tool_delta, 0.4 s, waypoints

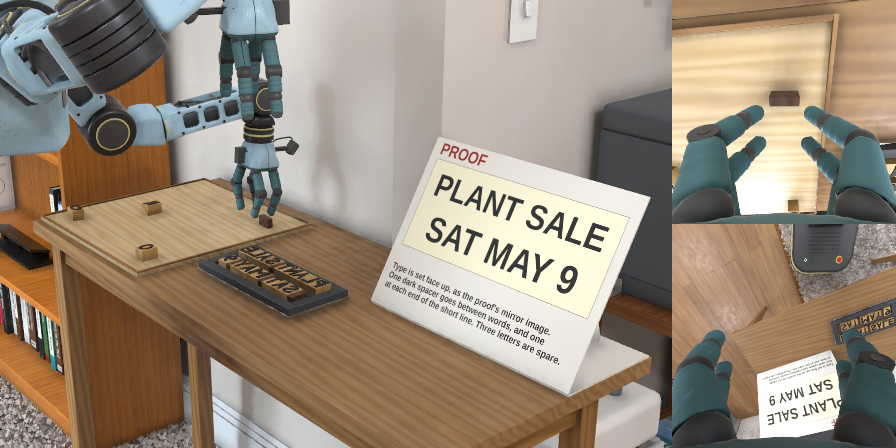R -111 310 1336, 0 100 0, -30 0 95, 112, tips 19 -66 131, 19 66 131, -19 66 131, -19 -66 131. L -160 681 1981, -6 100 -5, 56 0 -83, 38, tips 18 27 131, 19 -27 131, -19 -27 131, -19 27 131. Base. Camera 736, 0 34 94, 100 0 0

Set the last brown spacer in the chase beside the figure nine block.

Rt500500500i500500500m500500500r500500500 L504499508500501498503t500502500i500498500m500498500r500503500
